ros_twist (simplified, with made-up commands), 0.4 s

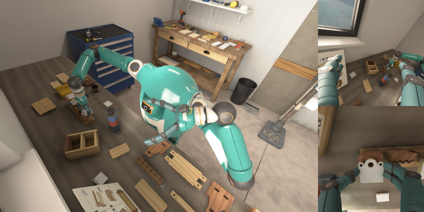R 377 -367 925, -1 0 -100, 0 -100 0, 51, tips 0 -34 145, 12 34 146, -12 34 146. L 351 185 1293, 61 -74 -29, -66 -68 33, 126, tips 0 75 145, 12 -74 147, -12 -74 147. Base. Camera 593 401 1673, -57 -44 -69, -67 73 9

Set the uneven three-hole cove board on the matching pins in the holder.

right_twist: {linear: {x: -0.002, y: 0.001, z: 0.014}, angular: {x: 0.00, y: 0.00, z: 0.00}}
right_gripper: {position: 0.036}
right_thumb: {thumb_x: 0.000, thumb_y: 0.000, thumb_z: 0.000}
right_index: {index_x: 0.000, index_y: 0.000, index_z: 0.000}
right_middle: {middle_x: 0.000, middle_y: 0.000, middle_z: 0.000}
left_twist: {linear: {x: 0.000, y: 0.000, z: 0.000}, angular: {x: 0.00, y: 0.00, z: 0.00}}
left_gripper: {position: 0.126}
left_thumb: {thumb_x: 0.000, thumb_y: 0.000, thumb_z: 0.000}
left_index: {index_x: 0.000, index_y: 0.000, index_z: 0.000}
left_middle: {middle_x: 0.000, middle_y: 0.000, middle_z: 0.000}
cmd_vel: {linear: {x: 0.000, y: 0.000}, angular: {z: 0.000}}
